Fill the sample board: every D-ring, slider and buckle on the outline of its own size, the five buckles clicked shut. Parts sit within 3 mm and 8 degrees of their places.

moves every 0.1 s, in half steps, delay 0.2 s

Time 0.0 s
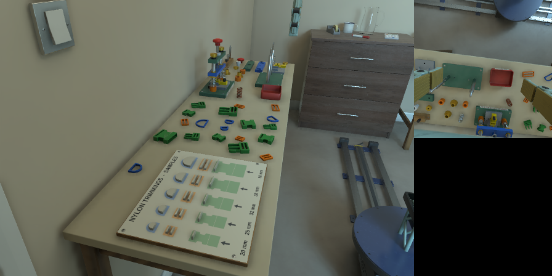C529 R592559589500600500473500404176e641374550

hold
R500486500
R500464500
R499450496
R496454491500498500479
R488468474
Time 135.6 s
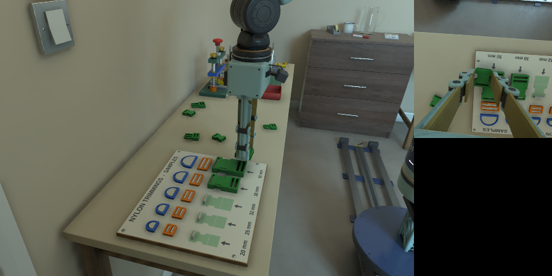C529 R526605424501600502467502406041e611445451

R444506404495494505500
R448508409
R455512422497496503500
R462514439
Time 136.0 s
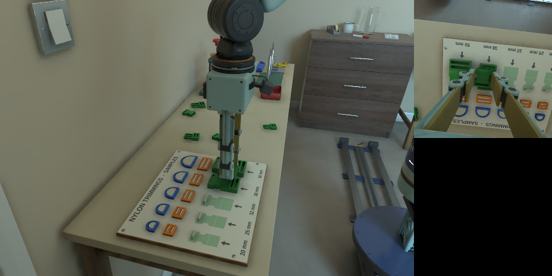C529 R514606403501600501472502404041e604456439

R474514456
R486510474
hold
hold
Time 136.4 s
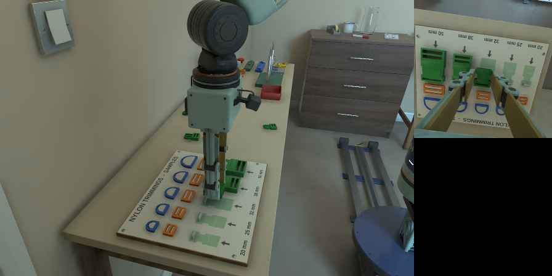C529 R506608389501600501473501404041e599466431

R500498502
hold
R498502500
R498506500
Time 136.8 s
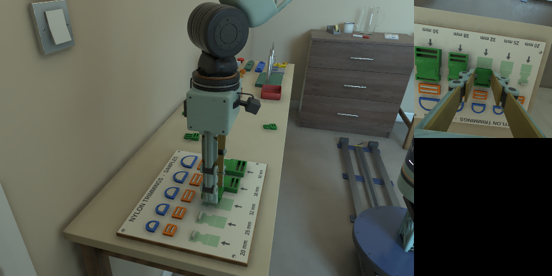C529 R506609388500600500473500404041e599466431

R498512500
R500516500
R500518500
R500516500
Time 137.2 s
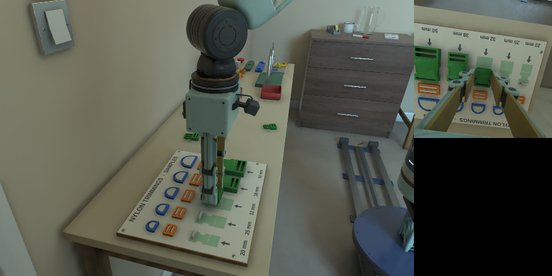C529 R505610388500600500473500404041e598467431

R500514500
R500508500
R500504500500500500510
R500502500500500500506
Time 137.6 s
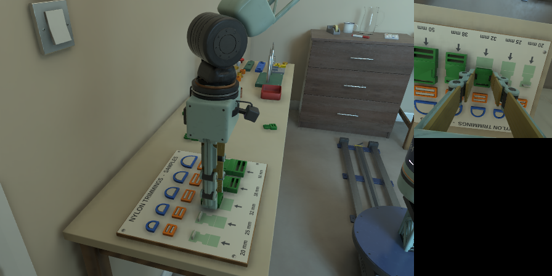C529 R505613388500600500473500404041e598468431

hold
hold
hold
hold
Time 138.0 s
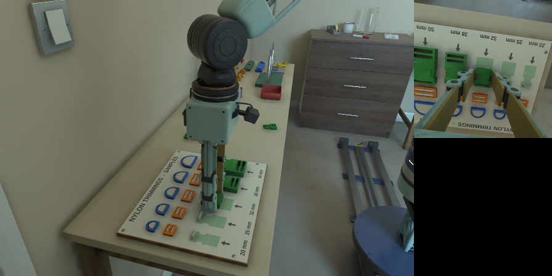C529 R505614388500600500473500404047e597468430

R500484500
R500468500
R499462506
R498470517500498500504
R497480542500496500500
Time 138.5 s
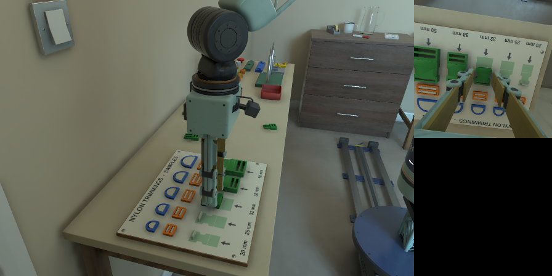C529 R505609388500600500473500404047e598467431

R497486564500494500500
R495494589500492498500
R496498603500492498500
R494498614500490500500
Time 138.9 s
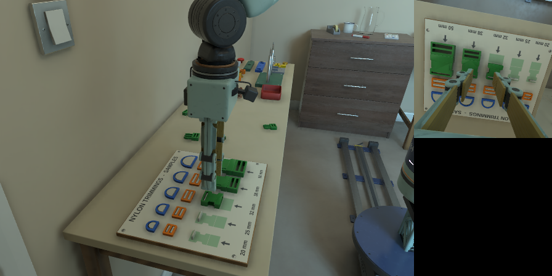C529 R505606398499600500477499403051e600462436

R494500614502490500500
R493500612502490500500
R493500612502490500500
R494498614502490500500
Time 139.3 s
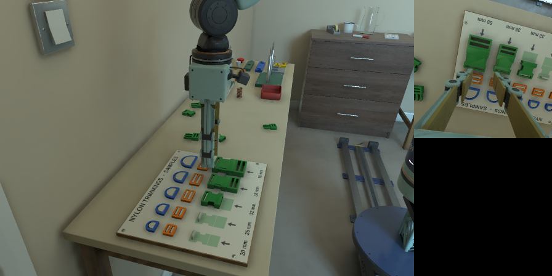C529 R503606422500600499484499401051e599457449

R495502611504490499500
R495500611504490499500
R493500612504490499500
R494500614502492500500
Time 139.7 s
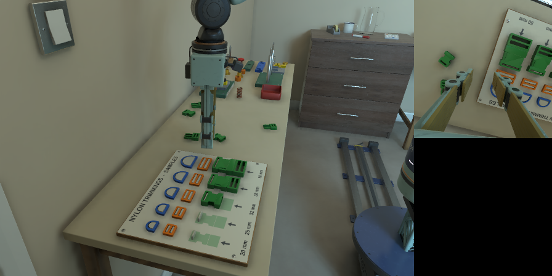C529 R502606445500600499491499400051e598455463

R493500612502492500500
R494498614502490500500
R493500612504490499500
R493500612504490501500
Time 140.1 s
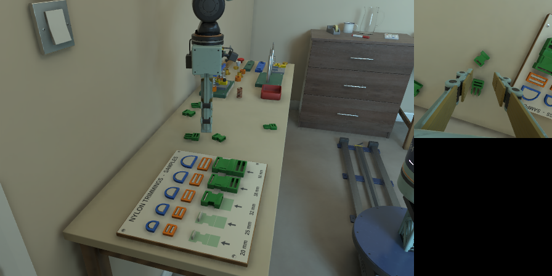C529 R501606469500600499498499400051e597453476

R493500612502490502500
R494500614502490500500
R494500614502490500500
R495500611504490499500
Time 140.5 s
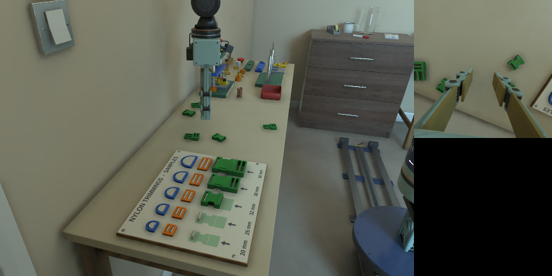C529 R499606493500600499506499400051e597454489

R494500614504492501500
R493506608502492502500
R496510603502492502500
R495514589
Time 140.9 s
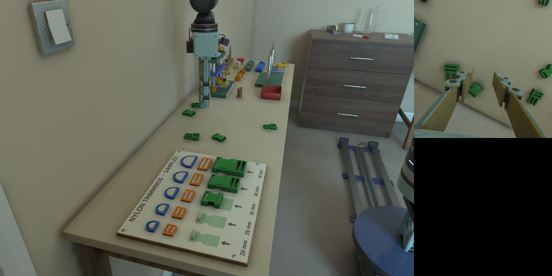C529 R498605517500600499513499401051e596456503

R497514570
R498514547
R498510529
R498504511
